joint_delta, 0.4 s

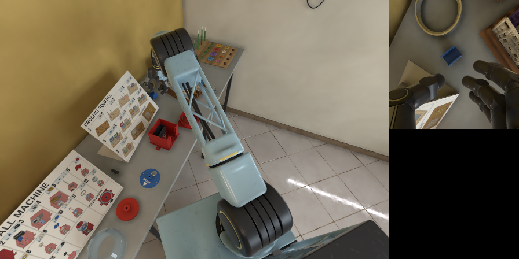R joints -5 63 -11 62 27 47 86, 981 46 109, 19 18 -97, -19 -96 -21, 29, tips 0 -28 176, 30 41 178, 0 24 178, -30 40 178. Torso joints 626. Base. Camera 10 175 919, 56 -23 -80, -38 -93 0

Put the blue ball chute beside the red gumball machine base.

R486513475473507526577494t500504500i500584479m500496500r500584479 B500500500
